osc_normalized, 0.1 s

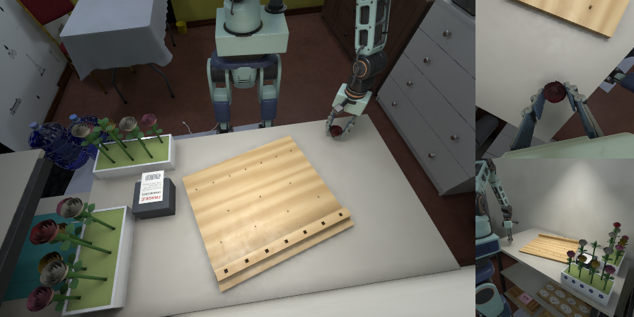R 362 344 840, 1 1 -100, -55 -84 -1, 47. Base. Camera 904 -18 1524, -53 -3 -85, 2 100 -5

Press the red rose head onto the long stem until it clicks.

[0.017, -0.111, 0.086, 0.001, -0.002, 0.007, 0.38, 0.000, 0.000, 0.000]
